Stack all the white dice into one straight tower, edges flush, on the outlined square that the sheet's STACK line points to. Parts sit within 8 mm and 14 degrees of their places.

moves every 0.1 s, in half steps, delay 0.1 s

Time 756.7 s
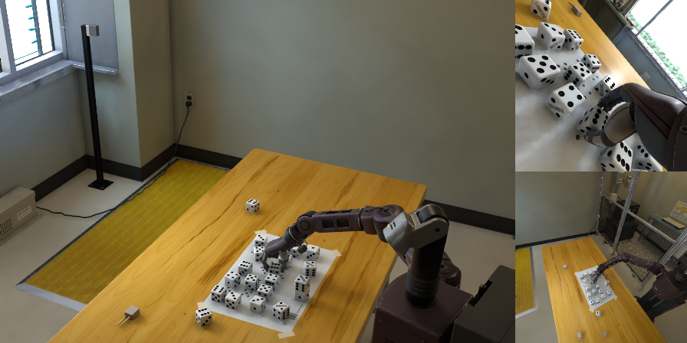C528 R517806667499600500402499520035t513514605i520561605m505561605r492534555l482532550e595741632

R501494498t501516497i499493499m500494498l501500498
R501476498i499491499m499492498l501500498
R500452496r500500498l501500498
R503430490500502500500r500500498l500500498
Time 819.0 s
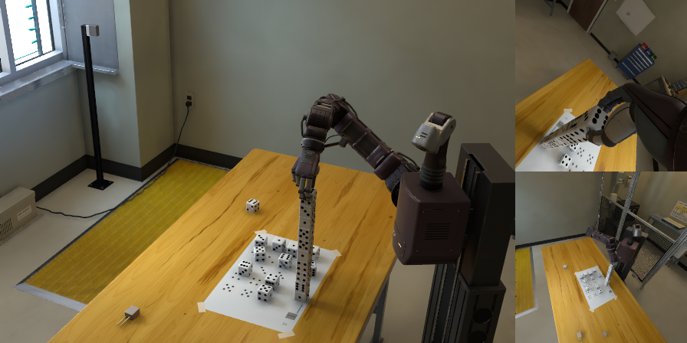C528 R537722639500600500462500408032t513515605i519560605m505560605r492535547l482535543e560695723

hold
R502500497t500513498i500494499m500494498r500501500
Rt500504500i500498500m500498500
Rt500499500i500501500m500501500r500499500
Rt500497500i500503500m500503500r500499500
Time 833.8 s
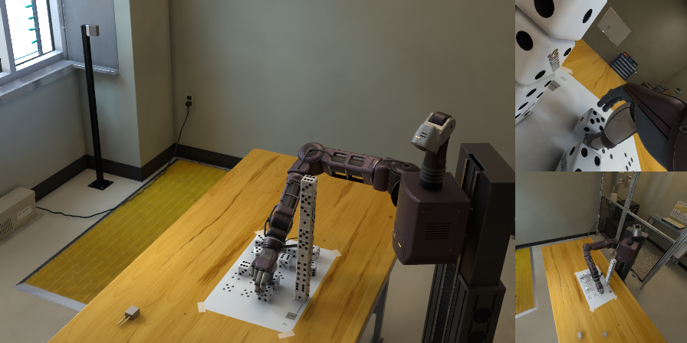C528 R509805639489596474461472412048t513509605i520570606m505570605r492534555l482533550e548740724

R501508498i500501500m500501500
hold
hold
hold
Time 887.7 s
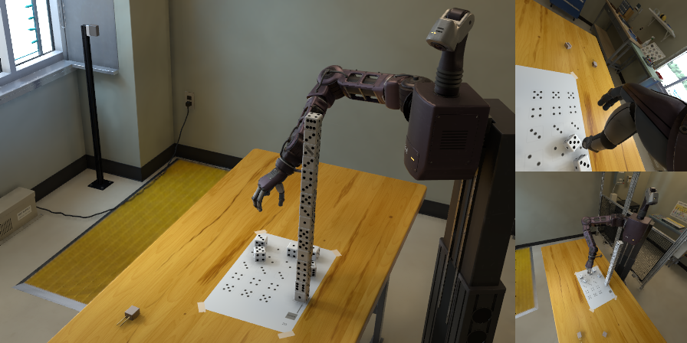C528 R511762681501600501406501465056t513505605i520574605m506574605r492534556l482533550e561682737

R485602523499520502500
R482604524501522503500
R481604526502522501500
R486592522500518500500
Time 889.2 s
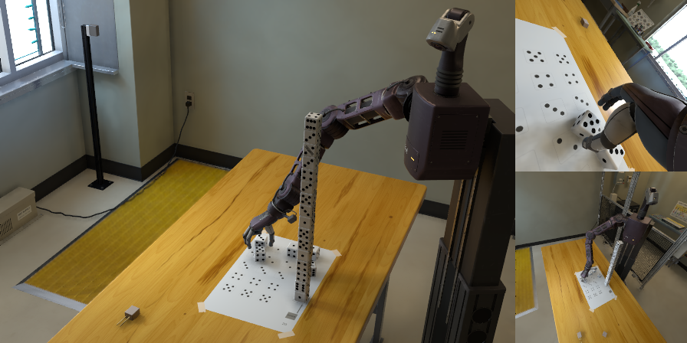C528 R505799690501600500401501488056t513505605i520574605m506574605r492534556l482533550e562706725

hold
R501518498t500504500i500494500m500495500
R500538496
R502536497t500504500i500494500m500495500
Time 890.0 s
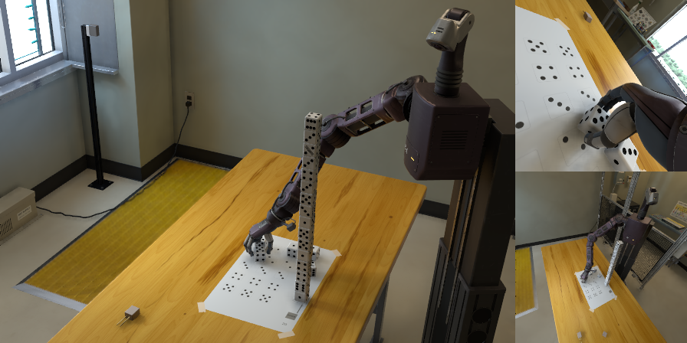C528 R505806689501600500401501488040t513511605i520563605m506564605r492534556l482533550e563711720

Rt500504500i500496500m500495500
Rt500504500i500496500m500495500
Rt499500500i500501500m500499500
Rt500506499i500499500m500498499r500500499
Rt501513498i500496499m499496498r500500497l500500498
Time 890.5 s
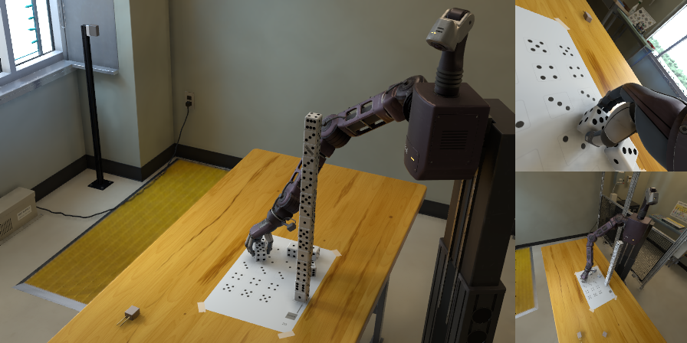C528 R505806689501600500401501488035t513513605i520561605m506561605r492534556l482533550e563711720

Rt501516497i499493499m499493498l501500498
hold
Rt501515497i499491499m500491498r500500498l501500498
Rr500500498
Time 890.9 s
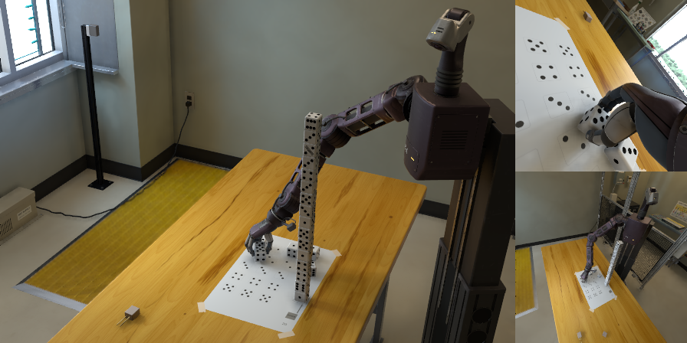C528 R505806689501600500401501488032t513515604i519560606m505560605r492534552l483533547e563712720

Rr500500498l500500498
Rr500500498l500500498
hold
R501494498r500500498l500500498
R501472498
R499446497499498502500
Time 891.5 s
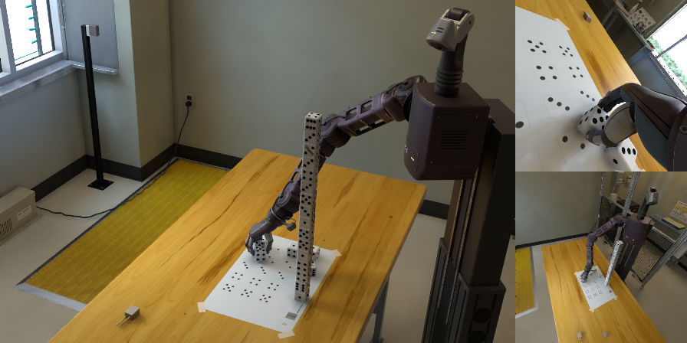C528 R505804689500600500401501488032t513515604i520560606m505560606r492534549l482533544e563710722

R501418494500496500500r500501499l500501499e489440544
R504398489500494500500e487424548
R506390478500486500500
R506390469500480500500
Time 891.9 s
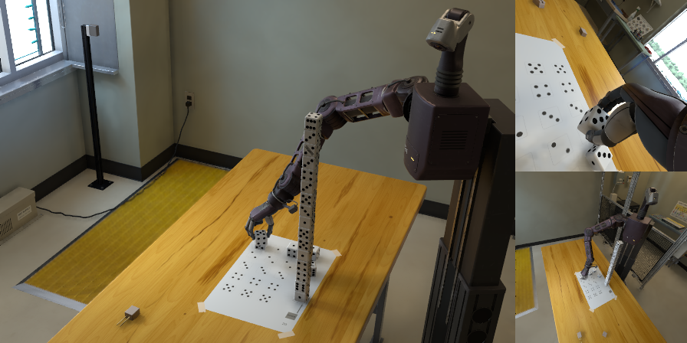C528 R506784687499600500402499482032t513515604i520560606m505560606r492535548l482534543e561696731

R509392464501478498500t500516497r499501499l500501499
R507392463501476498500e489424519
R507392463498476499500e491422516
R507390463498476499500
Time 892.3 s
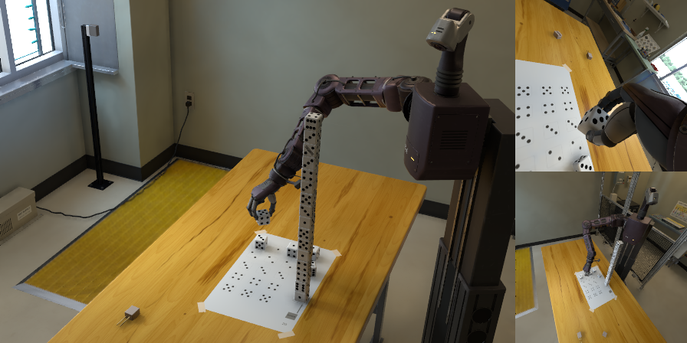C528 R507760680500600500406500466032t512515605i520560606m505560606r491535547l482535542e559680736

R507392463501476498500
R507392463501476498500
R507392463500476500500
R507392463500476500500e498426495
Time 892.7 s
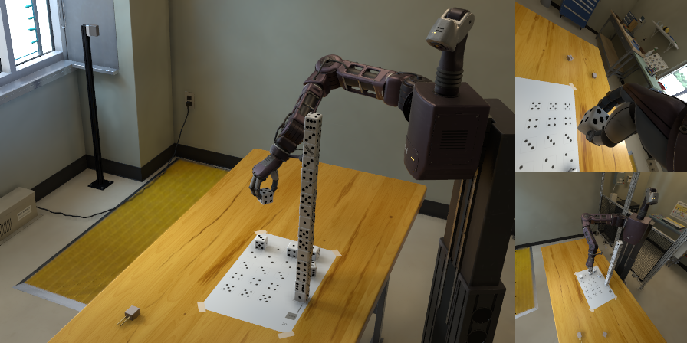C528 R508737672500600500413500450032t512515605i520560606m505560606r491535547l482535542e559665738

R507390463500476500500e500422491
R505390462500478500500
R505390462499478497500
R507388463499476497500
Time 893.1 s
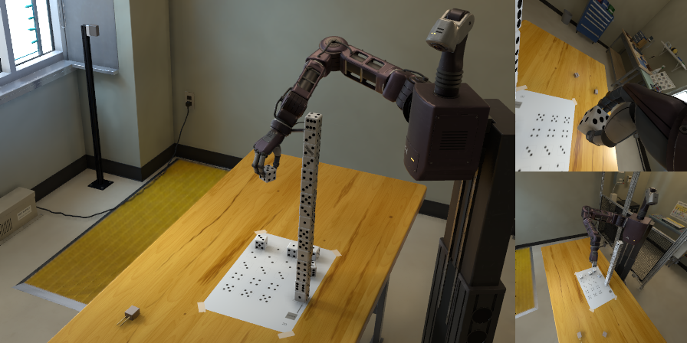C528 R509714665500600500423500436032t512515605i520560606m505560606r491535547l482535542e559650736

R507390463500476500500
R507394463500478500500
R507392463500478500500e502456480
R507390463500476500500e499456477
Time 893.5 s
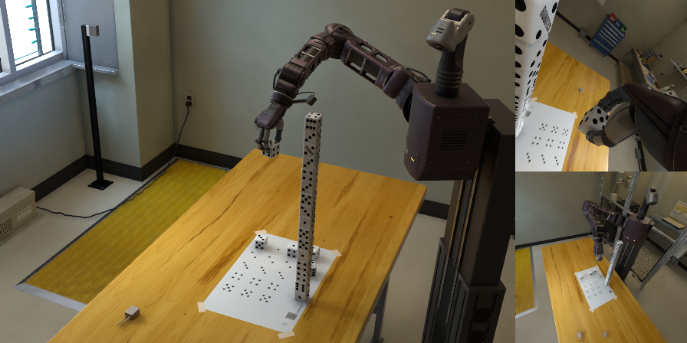C528 R511690658500600500435500424032t512515605i520560606m505560606r491535547l482535542e560640732

R508392461500476500500e496462475
R509394464500478500500e493468471
R511396465500478500500t502516497i499492498r500501500e495466468
R519396462500478500500e495464463
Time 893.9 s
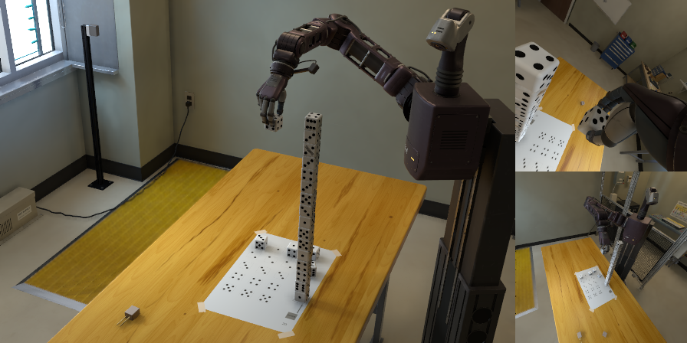C528 R512667650500600500450500413032t512515605i520560606m505560606r491536547l482535542e559632725

R539408460500480500500e502464471
R564424460500484500500e511464481
R589454465500490500500e524466498
R601482472
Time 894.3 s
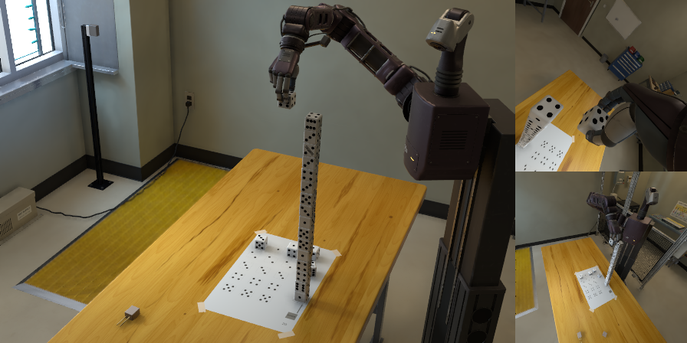C528 R525651642500600500461500408032t513515605i519560606m505560606r491536547l482535542e561624721

R580508481
R551522487
R523520492
hold
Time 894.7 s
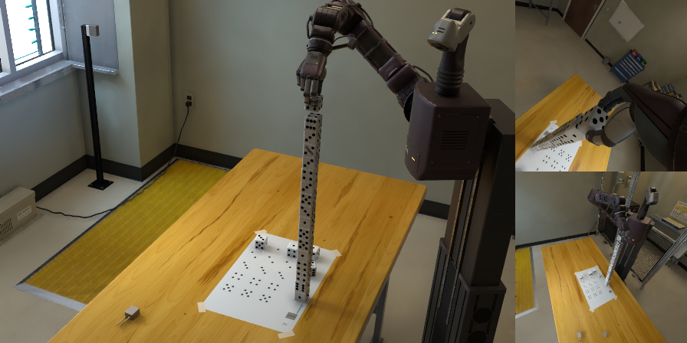C528 R537654639500600500461500408032t513515605i519560606m505560606r491536547l482535542e564622723

hold
hold
R504498497
hold
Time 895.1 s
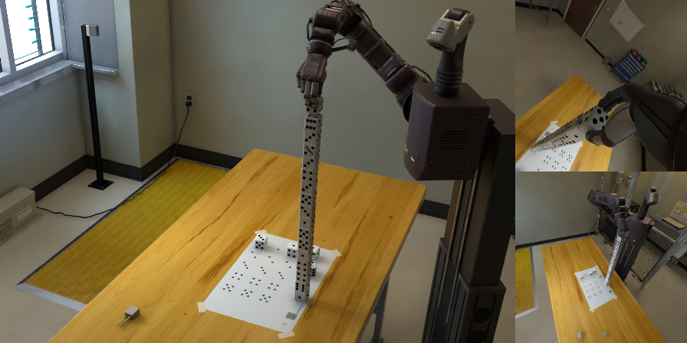C528 R537654639500600500461500408032t513515605i519560606m505560606r491536547l482535542e564622723

R504498497
hold
R502500497
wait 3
R503506495
R503512495498500499500
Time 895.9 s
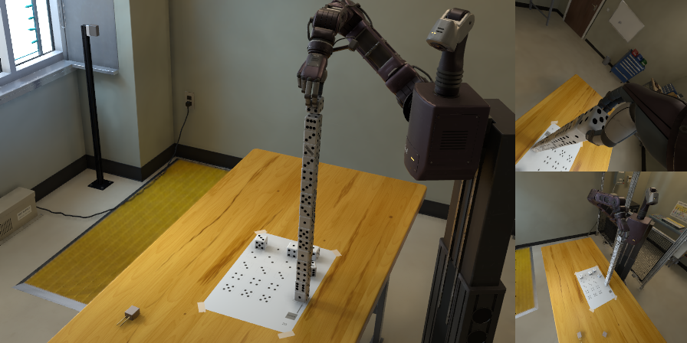C528 R537654639500600500461500408032t513515605i519560606m505560606r491536547l482535542e564622723

R502512497
R501508498
hold
R502500497
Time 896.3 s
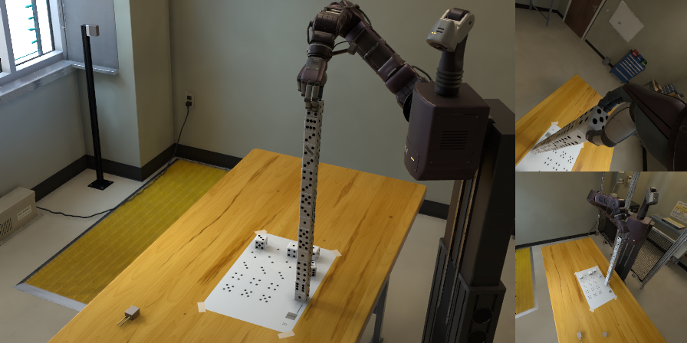C528 R537656639501600499461499408032t513515605i519560606m505560606r491536547l482535542e564623724

Rt500516497m500492497
hold
hold
hold
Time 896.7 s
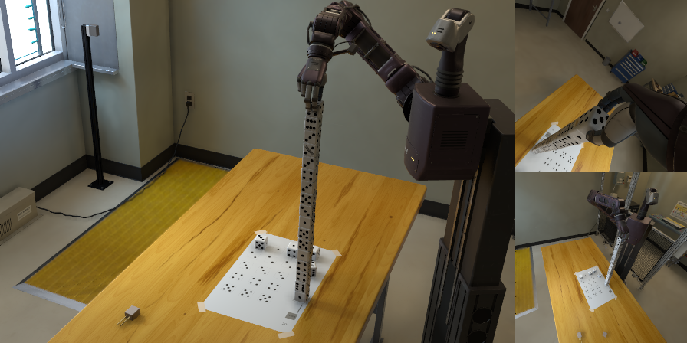C528 R537656639501600499461499408032t512515605i519560605m506560605r491536547l482535542e564623724

R501500498
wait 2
Rt501512498i500494498m500494498
Rt500504500i500498500m500498500
Rt500499500i500501500m500501500
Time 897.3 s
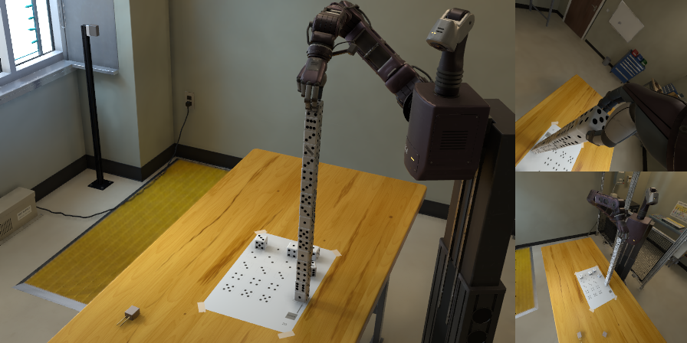C528 R537657639501600499461499408033t512514605i520560605m506560605r491536547l482535542e564623724

Rt500497500i499503500m500503500
Rt500495500i500505500m500505500
Rt500488500i500514500m500514500r500498502l500499503
Rt500493500i500511500m500511500r500499502
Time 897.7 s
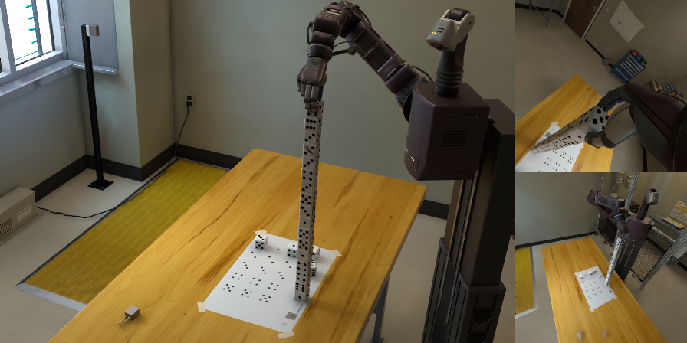C528 R537657639501600499461499408046t512508605i519567606m506567606r491536548l482535543e564623724

Ri500507500r500498506l501498505
Rl500499502
Rr500500503l500500501
R501496498r500500502l500500501
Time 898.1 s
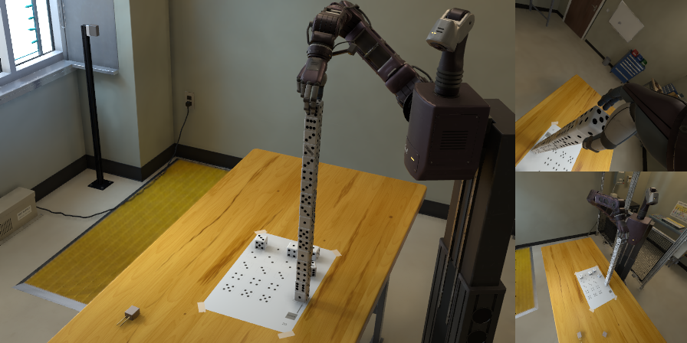C528 R537657639501600499461499408057t512504605i519574606m506574606r491534553l481533547e564623724

R499474497r500500502
R493454501500502500500e509482491
R462456511500510500500l501500501
R429470524502518501500l501500501
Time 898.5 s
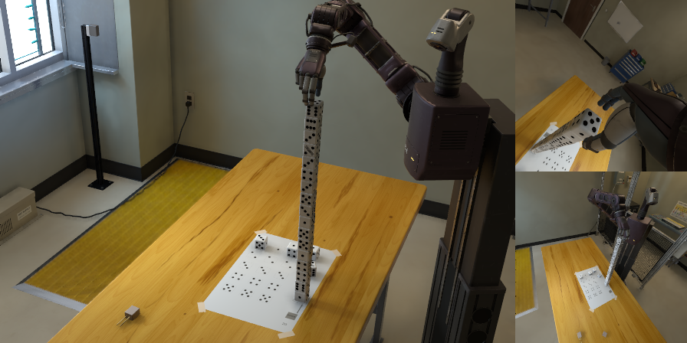C528 R533649640501600499458499409057t512504605i519574606m506574606r491534555l482533548e565621722

R413498536502524501500l500500501
R412526542500528500500l500500501
R434556543500530500500l500500501e500520521
R459580544502530501500
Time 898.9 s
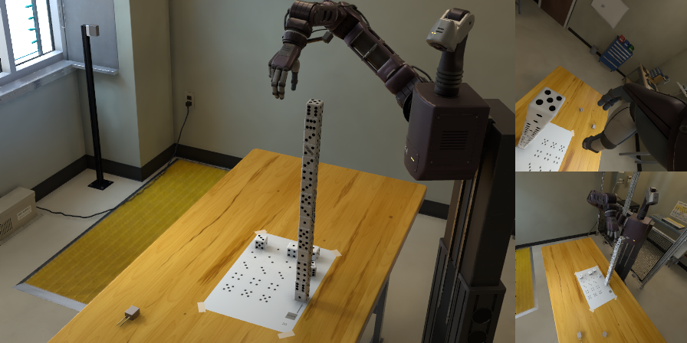C528 R515654649501600499441500419057t512504605i519574606m506574606r491534555l482533549e563625724

R481592542501528503500
R492598539501526503500
R497598537502524501500e511530534
R498598536500524500500e509528528
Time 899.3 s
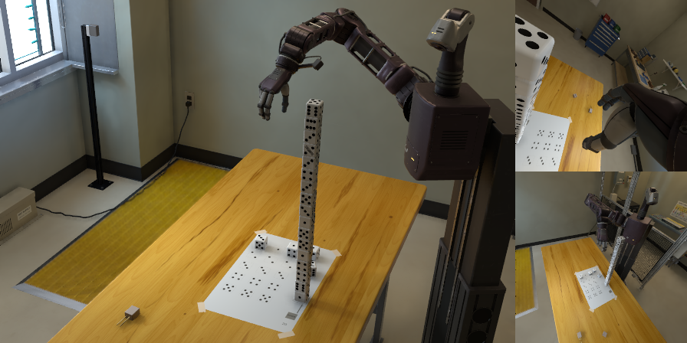C528 R512675659500600500426500433057t512504605i519574606m506574606r491534555l482533550e564632732

R498600536500524500500e506532526
R498600536500524500500
R496598537502524501500
R497598537502524501500
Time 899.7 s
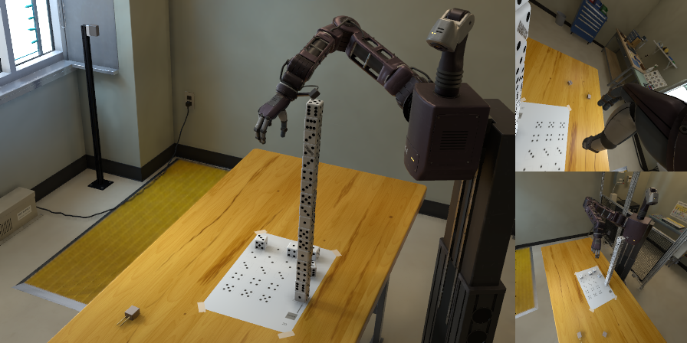C528 R511697667500600500415500447057t512504605i519574606m506574606r491534555l482533550e565640737

R497600537500524500500e494564519
R496598537500524500500e495568520
R495600538502526501500e495560513
R497598537502524501500
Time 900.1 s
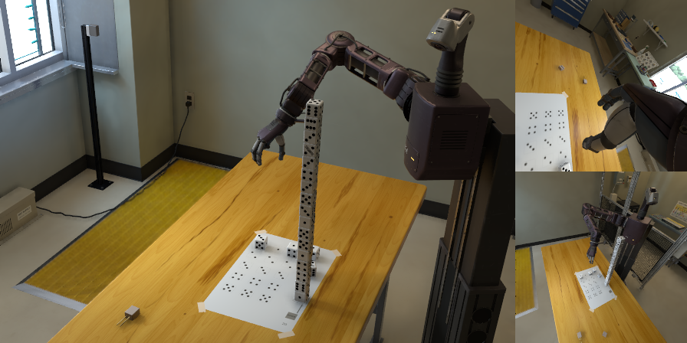C528 R510719676501600500407500464057t512504605i519574606m506574606r491534555l482533550e563653740

R498598536502524501500
R497600537502524501500
R497598537499524502500
R497600537499526502500e496556495
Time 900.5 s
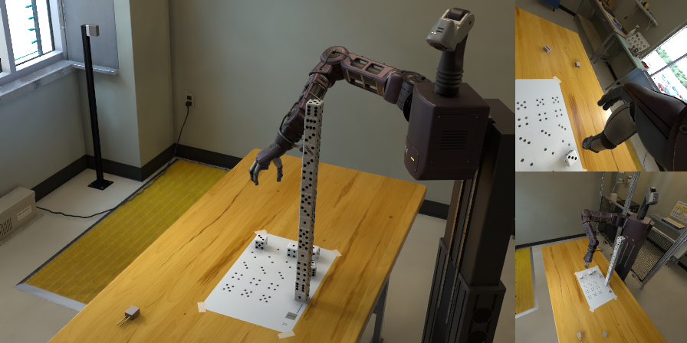C528 R509741684500600500402500481057t512504605i519574606m506574606r491534555l482533550e563666741

R496600539502526501500e493552492
R496598537502524501500e492556486
R496598537500524500500
R496598537500524500500
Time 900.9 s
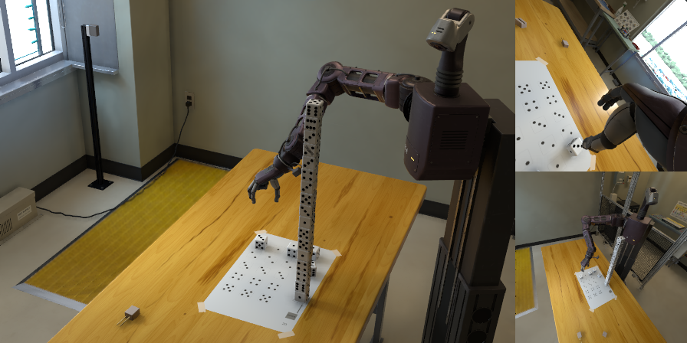C528 R508763693501600500400501500057t512504605i519574606m506574606r491534555l482533550e561678739

R497600537502524501500
R497596537501524503500e496560475
R497598537501524503500
R497596535502524501500
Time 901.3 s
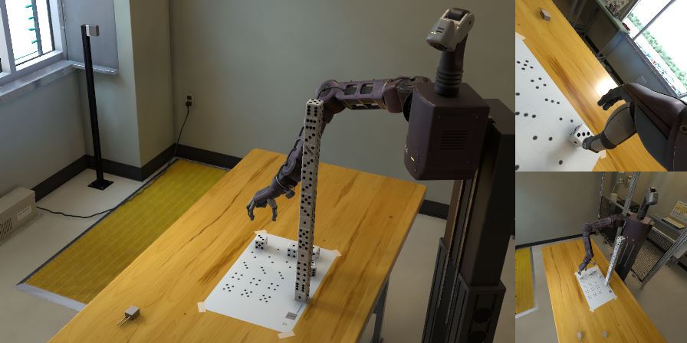C528 R507785702500600500402500518057t512504605i519574606m506574606r491534555l482533550e560692733

R497580526500518500500
R498558515500510500500
R501532507502506501500
hold
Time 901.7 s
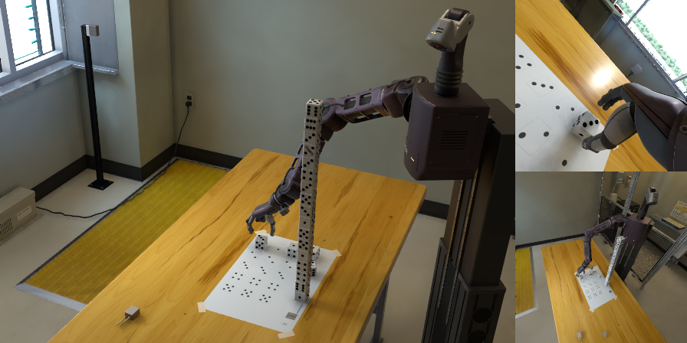C528 R507799706501600500404501528057t512504605i519574606m506574606r491534555l482533550e561702727

hold
hold
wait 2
R498498499
hold
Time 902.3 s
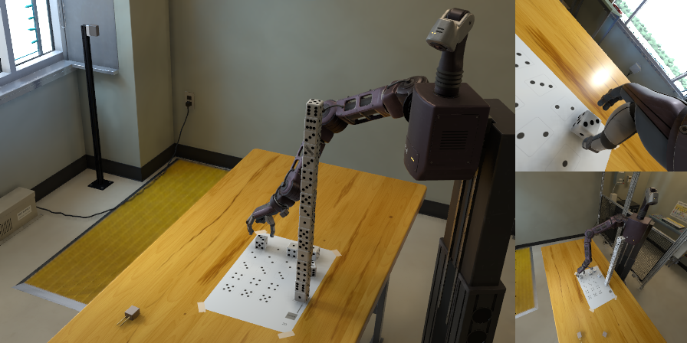C528 R507799706500600500404500528057t512504605i519574606m506574606r491534555l482533550e561702727

hold
hold
R503518499t500504500i500497500m500495500
R503536499499500502500
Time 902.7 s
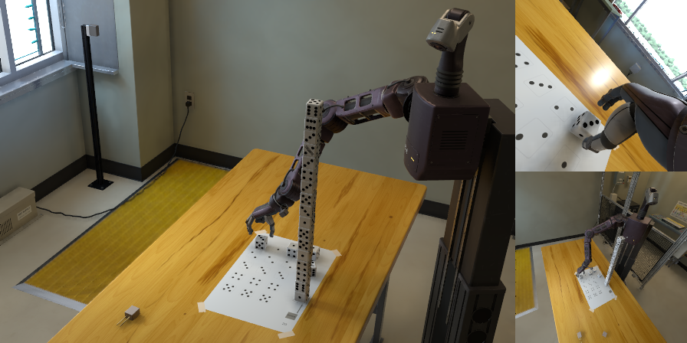C528 R507800707500600500404500528056t512505605i519573606m506573606r491534555l482533550e561703726

R504534497t500504500i500497500m500495500
R501522498t500504500i500496500m500495500e498514483
R501510498m500494500
R501502498t500504500i501496500m500494500
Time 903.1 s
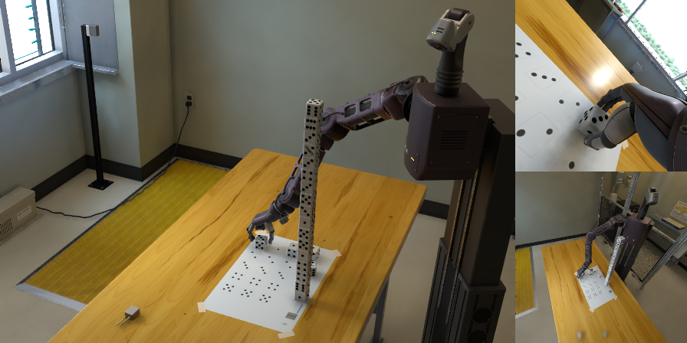C528 R507806706500600500404500528045t513510605i519569606m506566606r491534555l482533550e561707723

Rt500504500i501495500m500494500
Rt500504500i500495500m500494500
Rt500504500i500494500m500494500
Rt500499500i500494500m500499500
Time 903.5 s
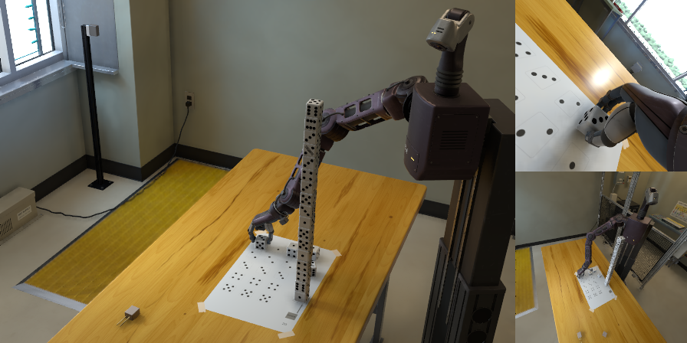C528 R507806706500600500404500528036t513513605i520563606m506560606r491534555l482533550e561707723

Ri500493500m500500499
Ri500493500
Rt501508499i499497499m499495499
Rt501515497i499497498m499493498r500500498l501500498
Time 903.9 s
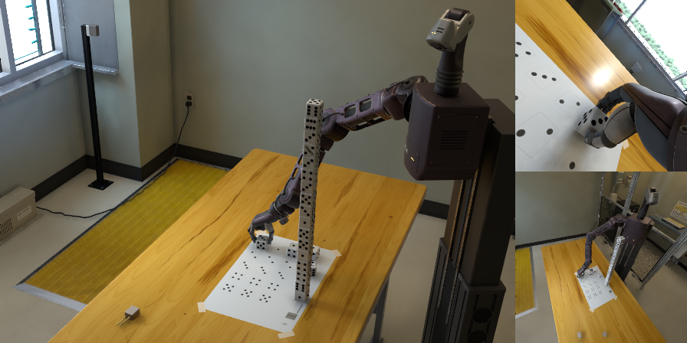C528 R507806706500600500404500528035t512511605i520558606m505559605r491534555l482533550e561707723

Rt502520497i499495498m499491498
Rt501518497i499493498r500500497
Rt501516497l500500498
Rt500516497i499492498r500500498
Rm500492497r500500498l500500498
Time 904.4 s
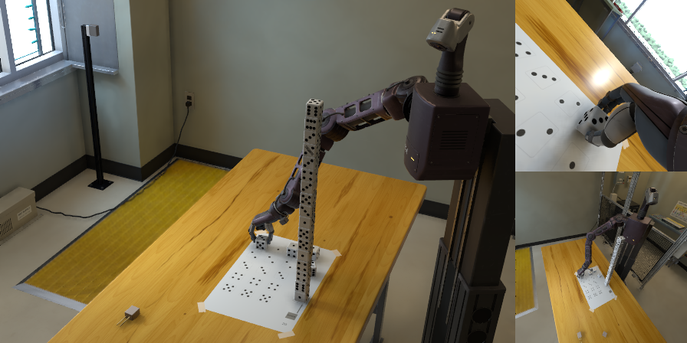C528 R507806706500600500404500528032t513514604i520559605m505559606r492534552l482533547e561707723

R501494498
R501474498r500500498l501501498
R501446498500498500500
R501416494500496500500r500501498l500501498
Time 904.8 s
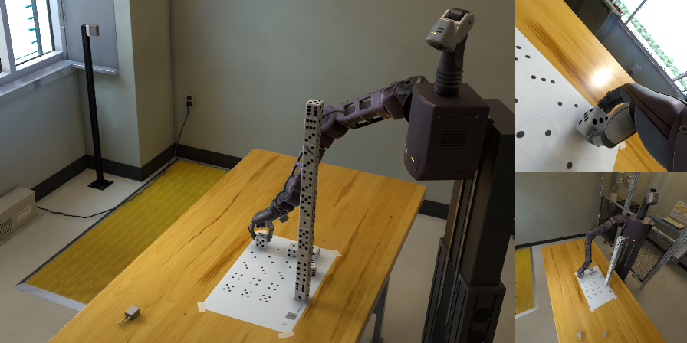C528 R507800706500600500404500527032t513514604i520559605m505559605r492534550l482534544e561703727

R503396486500492500500e499426550
R506390473500484500500e499422543
R507392463498478499500e501430535
R506394457499474497500t500516497r500501499l500501499e504432530
